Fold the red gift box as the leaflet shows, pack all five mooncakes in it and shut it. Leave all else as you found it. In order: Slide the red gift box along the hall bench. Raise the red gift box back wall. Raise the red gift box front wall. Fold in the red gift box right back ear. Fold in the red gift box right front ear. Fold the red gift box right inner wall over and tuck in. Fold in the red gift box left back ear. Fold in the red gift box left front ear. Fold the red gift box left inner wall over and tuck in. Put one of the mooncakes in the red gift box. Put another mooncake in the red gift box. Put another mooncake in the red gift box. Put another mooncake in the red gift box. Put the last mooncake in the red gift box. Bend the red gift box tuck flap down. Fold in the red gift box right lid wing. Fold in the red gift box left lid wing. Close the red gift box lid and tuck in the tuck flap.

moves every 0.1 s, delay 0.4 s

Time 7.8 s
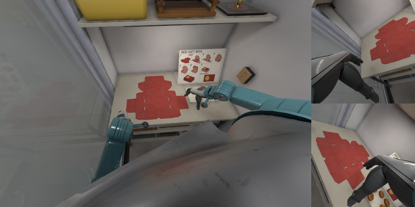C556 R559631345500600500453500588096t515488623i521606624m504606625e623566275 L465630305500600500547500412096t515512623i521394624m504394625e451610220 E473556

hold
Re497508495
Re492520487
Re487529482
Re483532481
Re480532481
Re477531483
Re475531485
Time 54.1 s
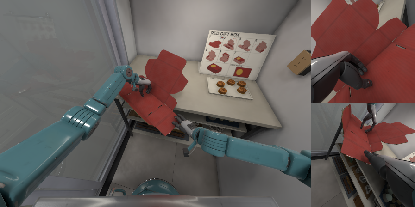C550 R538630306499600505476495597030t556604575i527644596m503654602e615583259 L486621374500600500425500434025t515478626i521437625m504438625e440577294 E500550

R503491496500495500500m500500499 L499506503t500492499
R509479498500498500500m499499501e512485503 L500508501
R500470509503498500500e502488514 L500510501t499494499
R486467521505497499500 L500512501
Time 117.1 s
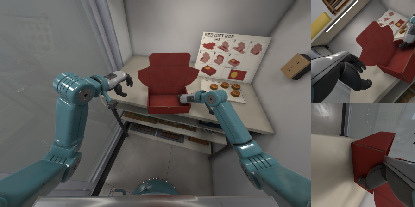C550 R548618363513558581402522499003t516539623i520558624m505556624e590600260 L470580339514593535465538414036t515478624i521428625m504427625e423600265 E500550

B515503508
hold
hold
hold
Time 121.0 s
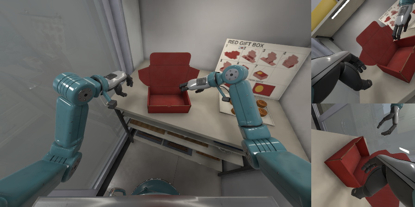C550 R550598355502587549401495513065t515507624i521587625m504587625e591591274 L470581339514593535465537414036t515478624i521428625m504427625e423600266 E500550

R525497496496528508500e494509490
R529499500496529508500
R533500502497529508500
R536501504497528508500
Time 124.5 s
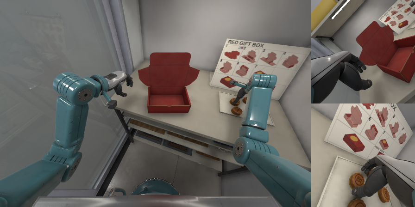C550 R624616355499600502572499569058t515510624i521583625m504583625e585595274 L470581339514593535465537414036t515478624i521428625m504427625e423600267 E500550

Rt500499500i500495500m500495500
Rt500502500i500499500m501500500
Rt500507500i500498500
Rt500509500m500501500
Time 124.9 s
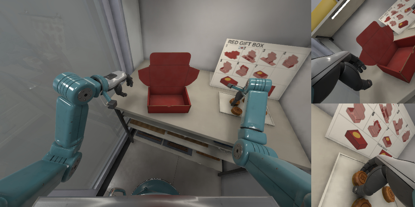C550 R624620356499600502572499569048t515514624i521577625m504578625e585596272 L470581339514593535465537414036t515478624i521428625m504427625e423600267 E500550

R500498500t500508499i500496499m500498499
R500490500i500495499m500496499
R498480500500499500500t501507499i500494499m500495499
R488471500499494500500
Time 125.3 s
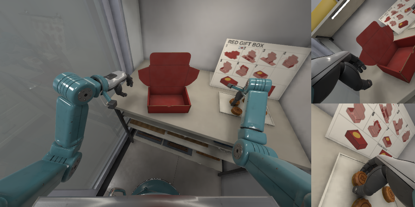C550 R624620356499600502572499569047t515514625i521576625m505576625e585596272 L470581339514593535465537414036t515478624i521428625m504427625e423600267 E500550

R476467500498487500500m500497500
R460475500498478499500
R448485499499471500500
R443492498499468500500
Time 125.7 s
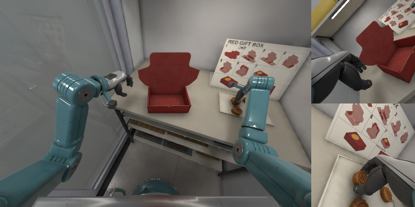C550 R624615356499600502572499569044t515516624i521575625m504576625e585595273 L470581339514593535465537414036t515478624i521428625m504427625e423600266 E500550

R442493498500468500500
R441493499500468501500
R441492499500467501500e496500502
R442492499500467501500e501497504
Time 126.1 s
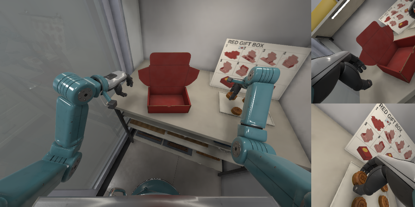C550 R608605355500600500549500587044t516516624i521575625m504575625e583595274 L470581339514593535465537414036t515478624i521428625m504427625e423600267 E500550

R442493498499468501500e498495507
R442492499500468501500e499492510
R442493499500467501500e499490512
R443496498500467501500e496490514
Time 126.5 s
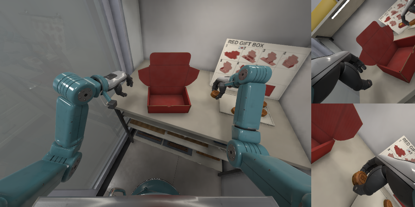C550 R583602354501600500503500600044t516516624i521575625m504575625e580596273 L470581339514593535465537414036t515478624i521428625m504427625e423600267 E500550

R442499497500468501500e496489514
R444503494499471500500e494490512
R450510493500476500500e496493508
R467527493500486501500e499504496
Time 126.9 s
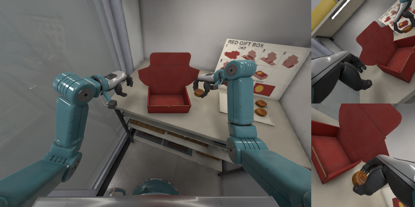C550 R559599354501600500457500590044t516516624i521575625m504575625e580594277 L470581339514593535465537414036t515478624i521428625m504427625e423600267 E500550

R485543493
R498545495
R503537497500500501500
R503524499
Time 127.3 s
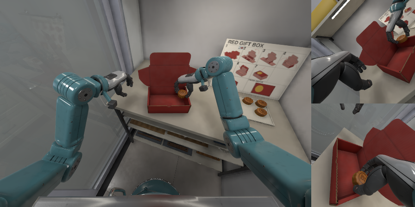C550 R536600351501600500423501564044t516516624i521575625m504575625e577590282 L470581339514593535465538414036t515478624i521428625m504427625e423600267 E500550

R501513500
hold
R500501500
hold
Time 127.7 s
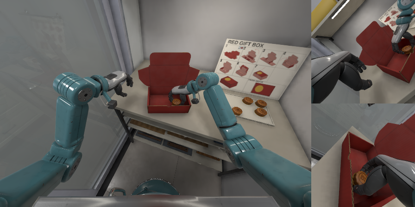C550 R532617349500600500421500561044t516516624i521575625m504575625e578595276 L470581339514593535465537414036t515478624i521428625m504427625e423600266 E500550

hold
Rt500504500i500498500m500499500
Rt500501500i500499500m500499500
Rt500499500i500501500m500501500
Rt500498500i500502500m500502500
Rt500498500i500503500m500503500
Rt500497500i500503500m500503500
Rt500492500i500509500m500509500
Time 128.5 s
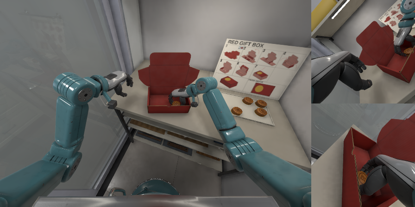C550 R533620349500600500421500561045t515515625i521575625m504575626e578596275 L470581339514593535465537414036t515478624i521428625m504427625e423600266 E500550

Rt500493500i500509500m500509500
hold
hold
R498487500
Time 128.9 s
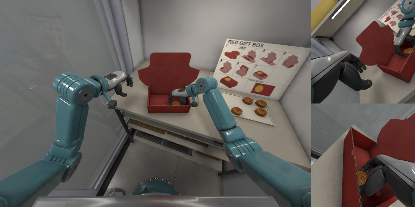C550 R533620349500600500421500561051t515513625i521579625m504579626e578596275 L470581339514593535465537414036t515478624i521428625m504427625e423600266 E500550

R496464502
R498451504
R506453505
R520466503500506500500
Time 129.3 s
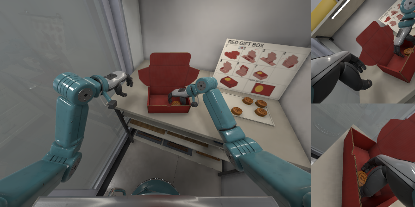C550 R533620349500600500421500561065t515506625i521587625m504587626e578596275 L470581339514593535465537414036t515478624i521428625m504427625e423600266 E500550

R536481499500517500500
R545494494500525500500
R549499491500528500500e518512479
R549503491499529500500
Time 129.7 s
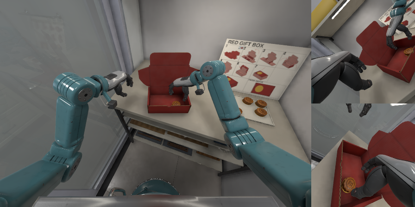C550 R534601351500600500421500562066t515506625i521587625m504587626e578590281 L470581339514593535465538414036t515478624i521428625m504427625e423600266 E500550

R549506491499529500500
R549509492500529499500
R550510493500529499500
R550511493500529499500
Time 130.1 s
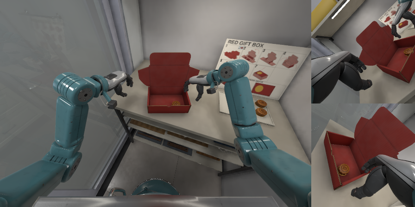C550 R553598348500600500448500586066t515506625i521587625m504587626e586592276 L470581339514593535465537414036t515478624i521428625m504427625e422600266 E500550

R549511493500529500500
R549511493500530500500
R549511493499530499500
R549511493499529499500
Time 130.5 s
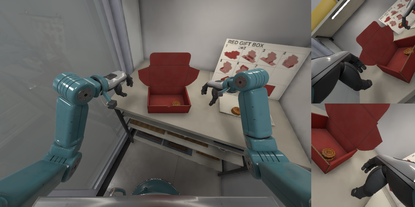C550 R574602345500600500489500599066t515506625i521587625m504587626e592596267 L470581339514593535465538414036t515478624i521428625m504427625e423600267 E500550

R550510493500529499500
R550511492500529499500
R549511492500529500500
R538508494500523500500
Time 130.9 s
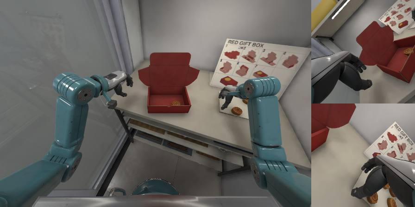C550 R595607342500600500533501594066t515506625i521587625m504587626e595598260 L470581339514593535465538414036t515478624i521428625m504427625e423600267 E500550

R519504498500511499500
hold
hold
hold
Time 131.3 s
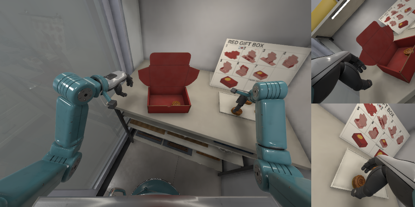C550 R617611338499600500571501571066t515506625i521587625m504587626e597599258 L470581339514593535465537414036t515478624i521428625m504427625e422600266 E500550

R501511500t500505500i500495500m500495500
R502522500
R502521500i500495500m500495500
R501513500t500504500i500495500m500495500
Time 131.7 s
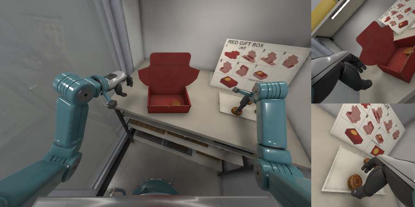C550 R619612339500600500573500569066t515506625i521587625m504587626e597599258 L470581339514593535465537414036t515478624i521428625m504427625e423600266 E500550

R500506500t500504500i500495500m500495500
Ri500495500m500495500
Rt500504500i500495500m500494500
Rt500504500i500495500m500494500
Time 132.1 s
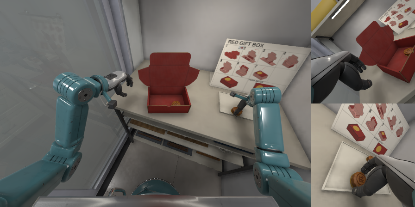C550 R620619339500600500572500569056t515511625i521582625m504582626e596600255 L470581339514593535465537414036t515478624i521428625m504427625e422600266 E500550

Rt500505500i500495500m500494500
Rt500500499i499500500m500497500
Rt500504499i500498499m500499499
R500500500t500508499i500497499m500499499
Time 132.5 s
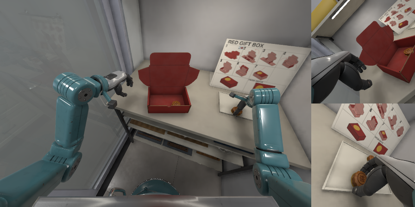C550 R620619339500600500572500569048t515512625i521576625m504575626e596600255 L470581339514593535465538414036t515478624i521428625m504427625e423600267 E500550

R499492500
R498481501500499500500t500508500i500496500m500498500
R490471502500494500500m500497499
R479467503500488500500
R465475505500480500500i500495499
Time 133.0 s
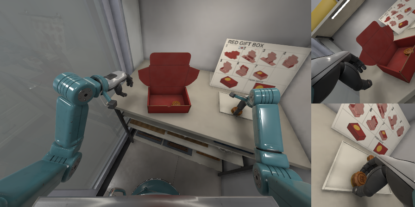C550 R619619339500600500572500569045t515513624i521574625m504573625e596600255 L470581339514593535465537414036t515478624i521428625m504427625e423600266 E500550

R454485507500474500500
R449491507500470500500
R448492507500469501500
R448492508500469501500
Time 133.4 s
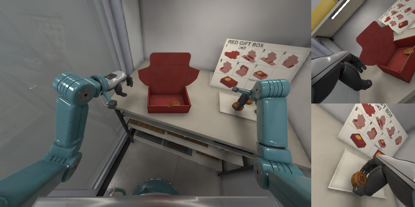C550 R613607340500600500563500577044t515514624i521573625m504573625e597598259 L470581339514593535465537414036t515478624i521428625m504427625e423600267 E500550

R448492508500470501500
R448492508500470500500
R448493507500470500500
R449493507500470501500
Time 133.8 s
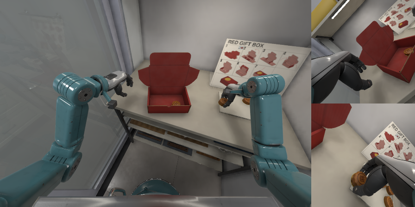C550 R592603342500600500524500597044t515514624i521573625m504573625e596598261 L470581339514593535465537414036t515478624i521428625m504427625e423600267 E500550

R449493508500469501500
R448494509500469501500
R448497510500470501500
R449499511500470501500
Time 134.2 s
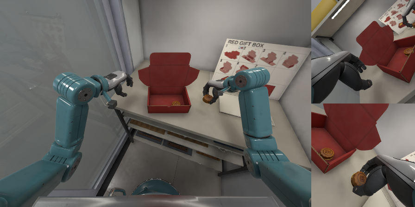C550 R569600345501600500480500598044t515514624i521573625m504573625e592596267 L470581339514593535465537414036t515478624i521428625m504427625e423600267 E500550

R451500513500470500500
R456505516500470500500
R464512520500470501500
R479527524500473501500e487478521
